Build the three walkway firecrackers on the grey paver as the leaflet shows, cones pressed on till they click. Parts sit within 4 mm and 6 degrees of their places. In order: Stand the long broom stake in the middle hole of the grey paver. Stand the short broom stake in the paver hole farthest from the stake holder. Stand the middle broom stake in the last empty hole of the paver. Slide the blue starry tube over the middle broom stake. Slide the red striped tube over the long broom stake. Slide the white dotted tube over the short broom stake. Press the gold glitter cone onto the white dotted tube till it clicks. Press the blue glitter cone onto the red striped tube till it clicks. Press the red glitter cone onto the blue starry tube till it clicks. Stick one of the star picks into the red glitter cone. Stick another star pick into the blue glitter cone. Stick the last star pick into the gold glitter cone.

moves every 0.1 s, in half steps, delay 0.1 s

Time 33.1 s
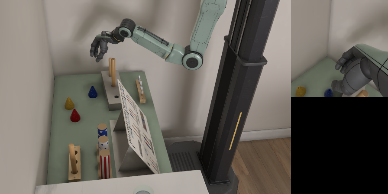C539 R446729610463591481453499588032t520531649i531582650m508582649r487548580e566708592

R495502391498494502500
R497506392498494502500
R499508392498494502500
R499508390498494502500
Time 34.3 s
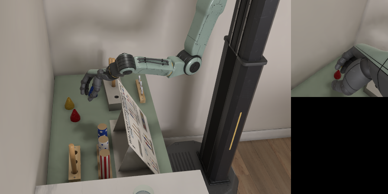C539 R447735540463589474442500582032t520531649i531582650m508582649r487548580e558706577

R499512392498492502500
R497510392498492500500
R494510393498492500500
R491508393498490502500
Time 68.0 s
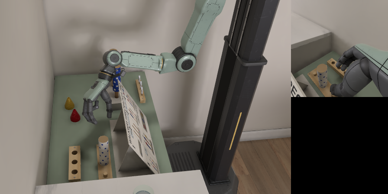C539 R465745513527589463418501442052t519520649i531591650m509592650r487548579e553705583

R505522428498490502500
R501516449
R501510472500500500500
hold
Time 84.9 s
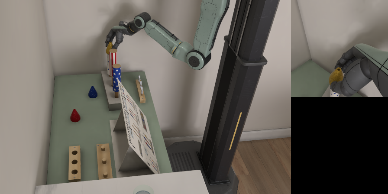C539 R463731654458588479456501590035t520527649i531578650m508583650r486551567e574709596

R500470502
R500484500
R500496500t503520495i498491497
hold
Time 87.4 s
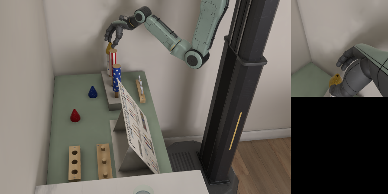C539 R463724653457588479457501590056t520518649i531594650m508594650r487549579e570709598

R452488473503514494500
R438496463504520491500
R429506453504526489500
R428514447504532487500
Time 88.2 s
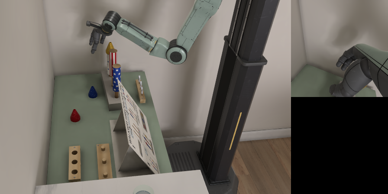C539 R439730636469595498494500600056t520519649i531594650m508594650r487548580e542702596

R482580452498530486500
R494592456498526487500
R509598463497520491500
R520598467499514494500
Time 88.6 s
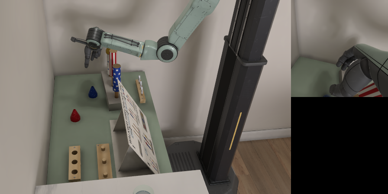C539 R436751625479598504517500598056t520519649i531594650m508594650r487548580e533698592

R528598470
R530588477500498500500
R527570484498496502500
R518548491497496504500
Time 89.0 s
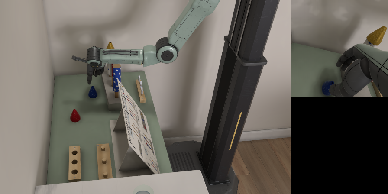C539 R442770620480598504519500598056t520519649i531594650m508594650r487548580e536700590

R509524495500496502500
R502508498
hold
hold
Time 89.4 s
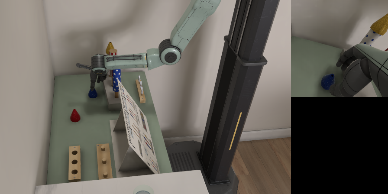C539 R443774619480598504517500598056t520519649i531594650m508594650r487548580e538700590

R491514503
R483530505t500502500i500498500m500498500
R485546505t500505500i500495500m500495500
R491554503t500505500i500495500m500495500
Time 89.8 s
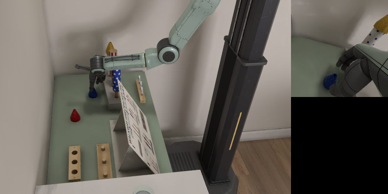C539 R441778620480598504517500598054t520519649i531593650m508593650r487548580e533698590

R498546500t500505500i500495500m500495500
R498530500t500505500i500495500m500495500
R500516500t499505500i500495500m500495500
R500504500t499505500i500495500m500495500
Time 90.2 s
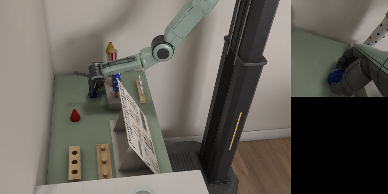C539 R440787620479598504517500598040t520526649i531585650m508585650r487548580e528695590

Rt500500499i500495500m500500499
Ri500494500
Rt500506499i500498499m500497499
Rt501514498i499497499m500494499r500500497
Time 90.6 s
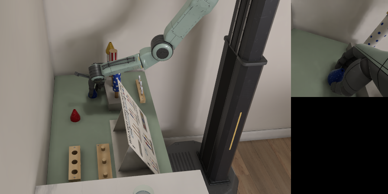C539 R440787620479598504517500598039t519525649i531581650m508585649r487548580e528695590

Rt501515498i499497499m500494499r500500496
Rt501515498i499494499m500493499
R500498500t501515497m500492498r500500496
R498488502t501516496i499492498m500491497
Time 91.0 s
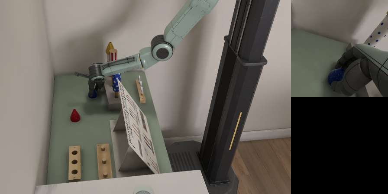C539 R440787620480598504517500598036t520528649i531582650m508584650r487548576e529695590

R495474503r500500497
R488450508r500501497
R484430511500498500500t501513497i499494498m500492497r500501497
R483414513500494500500t501515497r500501497
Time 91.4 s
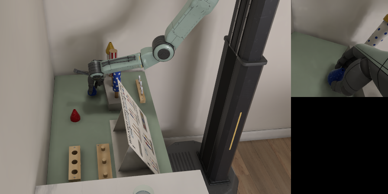C539 R438777621479598503517500599035t520528649i531581650m508584650r487549571e531697591

R485404514500492500500t501517496i499493498m499491497r500501497
R491398515500490500500t501519496i499492499m499490497
R500398514500488500500t501520495i499491498m499489496r500501498
R506398513500486500500r500502499
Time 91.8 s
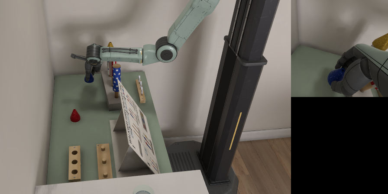C539 R436755624479598502509500600035t520529649i531582650m508584650r487550568e536699592

R512398510500484500500
R523400510500482498500
R531400510502480500500
R541406509500478500500
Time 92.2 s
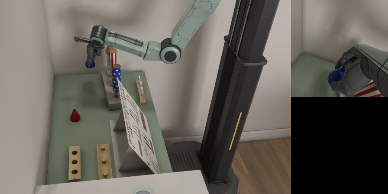C539 R440735626479598499498500600035t520529649i531581650m507584650r487552567e541702593

R552410507500476500500
R566422508500474498500
R576436505500474498500
R581462504500476500500
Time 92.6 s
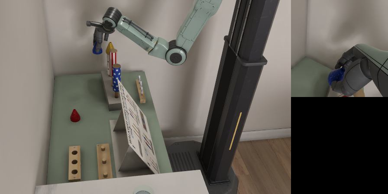C539 R453716628479598495479500598035t520529649i531581650m507584650r487552567e551705595

R579488502500480500500
R561510501500486498500
R537518498
R516514501500498500500
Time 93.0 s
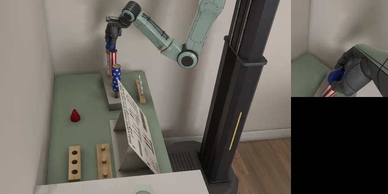C539 R468715628480598493466500594035t520529649i531581650m507584650r487552567e564708594

Rt501516497i499493499m500490497
R500502500500500498500t500513498i499495499m500491497
hold
hold
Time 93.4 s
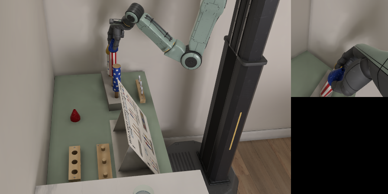C539 R469716628481598493466500594033t519530649i531581650m507583649r487552567e565708594

R500500498504500501500t500512498i500494499m500492498
R500502498510500502500t500510498i500494499m500492498
R502504498511500504500i500494499
R503504496509500504500t501512497i499494499m500491497
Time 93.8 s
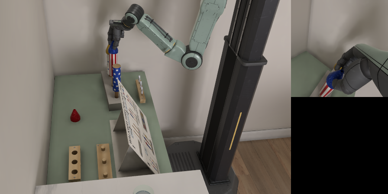C539 R469716628480598498466495594025t519534649i531577649m507579649r487552567e568708593

R500506498506500501500t501514496m500491497
R500510500t501516495i499494498m500490496
R500518500t501517495i499493498m500489496
R500526498
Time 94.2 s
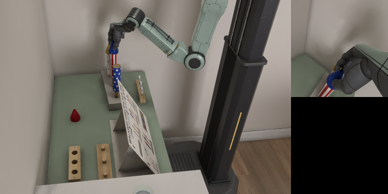C539 R469716628478598502466491594024t519534648i530576649m508579648r487552567e569709593

R500534498
R501544496t502518495m500491498
R501552496
R501556496
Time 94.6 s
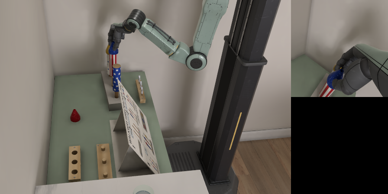C539 R469717628476597503466489594025t520535648i531578649m508581649r487552567e571709593

R500556498
R500552500
R498540500
R498526500
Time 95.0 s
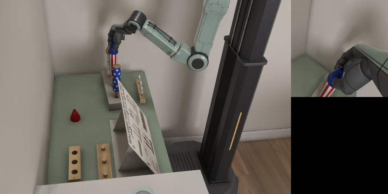C539 R469718628475597503466489593025t521537647i532580650m508583650r487552567e571709593

R498508502
R497490504
R499480504
R500476502t501515496i499493498m500491497
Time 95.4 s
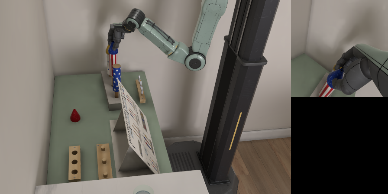C539 R469716628478598501466491594025t520535648i531578650m508581650r487552567e568709593

R502484500t501512497i499495499m500493498
R500494500
hold
hold
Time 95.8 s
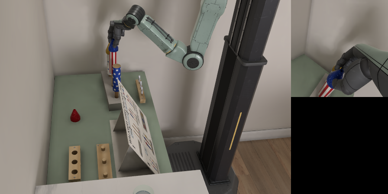C539 R469713628479598501466491594025t520535648i531578650m508581650r487552567e567708593

hold
hold
R500510498
R501518496
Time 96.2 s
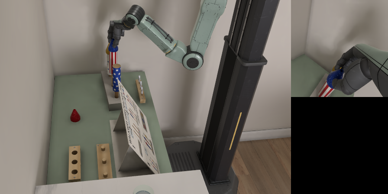C539 R469714628479598501466491594025t520535648i531578650m508581650r487552567e567708593

R501516496
R500512498t501509498i499496499m500495498
R500510498t500503499i500499499m500498499
R500508498t500499500i500501500m500501500
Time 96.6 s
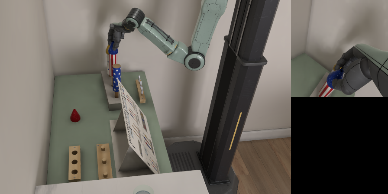C539 R469717628478598501466491594027t520534648i531579650m508581650r487552567e569709593

hold
Rt500499500i500501500m500501500
Rt500499500i500501500m500501500
Rt500497500i500503500m500503500
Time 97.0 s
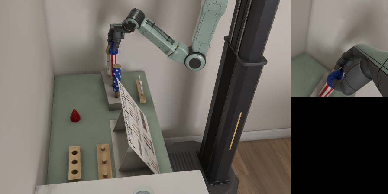C539 R469717628478598501466491594030t520533648i531580650m508583650r487552567e569709593

Rt500492500i499509500m500507500r500498503
Rt499487501i499513500m500511500r500497507
Rt499488501m500510500r500497508
R500488500i500505500m500504500r500498507
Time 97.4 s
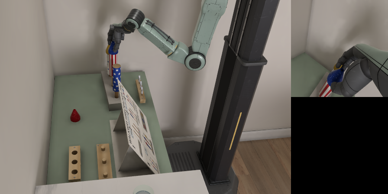C539 R469718628479598501466491594053t519521649i530593650m508594650r487549574e570709593

R500470500t500498500r500499505
R500456500
R500450500r500500502
R494460499500498500500
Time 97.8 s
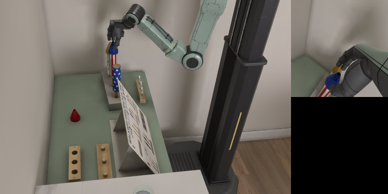C539 R469709628478598501466491594056t519519649i530594650m508594650r487548579e565708593

R483478495498494502500
R467496490497490504500
R450508483497484506500
R436518472495478507500
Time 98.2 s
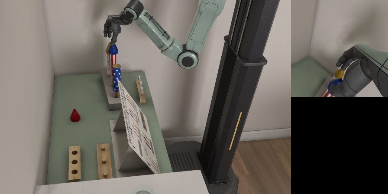C539 R462707625476597498459492591056t519519649i530594650m508594650r487548579e560707594

R427530463492474509500
R425542454490472508500
R432552449490472508500
R440560447490474508500
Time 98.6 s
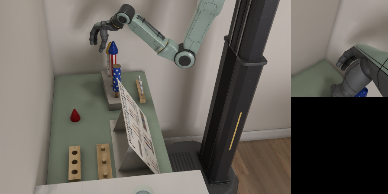C539 R444717614473595485439495579056t519519649i530594650m508594650r487548579e557707594

R451568443490476508500
R461572442490478508500
R470578442493480507500
R474582441493482505500
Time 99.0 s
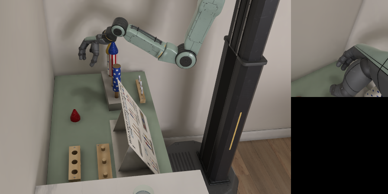C539 R436733600472593475427497569056t519519649i530594650m508594650r487548579e559707593

R478584439493482505500
R482584442493484505500
R484584442493484505500
R481584444491484505500
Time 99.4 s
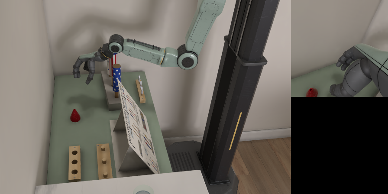C539 R432752587474591467419498559056t519519649i530594650m508594650r487548579e560707592

R481586446491484505500
R478582449493486503500
R478576453493486503500
R482562464495488503500
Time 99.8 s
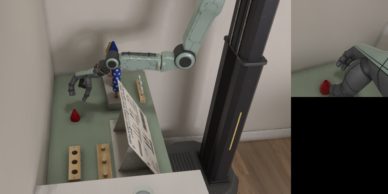C539 R427769576477588459413500549056t519519649i530594650m508594650r487548579e554706591

R488546478496492501500
R494526489
R499510496
hold
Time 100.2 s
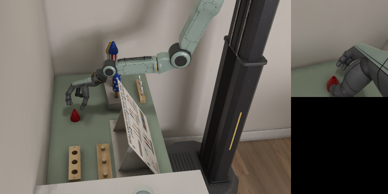C539 R425774573477588457412500547056t519519649i530594650m508594650r487548579e550705591

hold
R500502500
R497514491
R493530484t500502500i500498500m500498500
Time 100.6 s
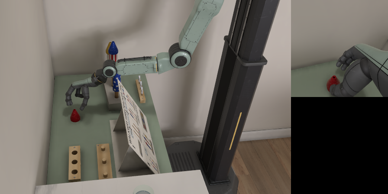C539 R425775573477588457412500547056t519519649i530594650m508594650r487548579e550705590

R492546486t500505500i500495500m500494500
R497556491i500495500
R501548496t500504500i500494500m500494500
R500532500t500504500i500494500m500494500
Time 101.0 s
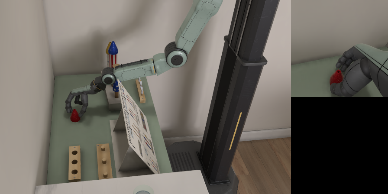C539 R424787571477588457412500547044t519524649i530587650m508587650r487548579e544703589

R500514502t500504500i500494500m500494500
Rt500499500i500494500m500499500
R502502500i500494500
Ri500494500m500500499
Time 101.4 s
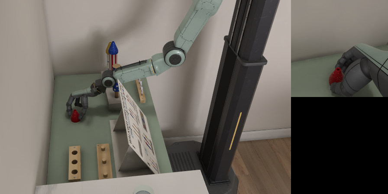C539 R424787571477588457412500547040t520523649i530580650m508585650r487548579e543702589

Ri500494500
Rt500506499i500498499m500497499
Rt501515497i499496498m500494498r500501497
Rt501522496i499493497m499491497r500500496
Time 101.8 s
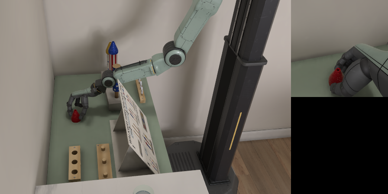C539 R424788571477588457412500547037t520525648i531579650m508583649r487549578e543702589

Ri499491497m499491497
R498490500i499490497r500500497
R496476501t501512498i499493499m500493499r500500497
R486458508500502500500r500500497
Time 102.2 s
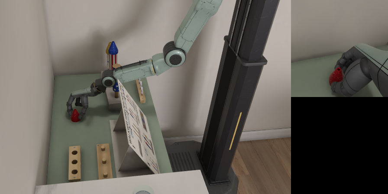C539 R424785571477588457412500547035t520526648i531578650m508583649r487549574e544703589

R481442515500508500500i499493498r500501497
R478424519500512500500r500501497
R482410519500516500500t501514498r500501497
R494402523500522500500t501516497i498492498m500492497r500501497
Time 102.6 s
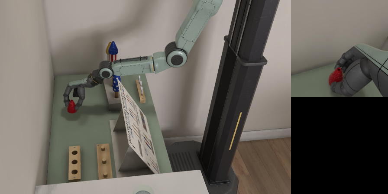C539 R420769575473587459417500555035t520526649i531578650m508583650r487549570e546704590

R506400523500526500500t501518496i498491498
R518402524500530500500t501519496m500491497r500501498
R530406524500532500500r500502499
R543412522500534500500
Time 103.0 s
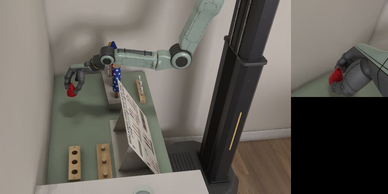C539 R424745581463587467433500575035t519526649i530578650m508582650r487552567e552705589

R555420522500536498500
R561430523500536498500
R567440522500534498500
R573448523500534498500
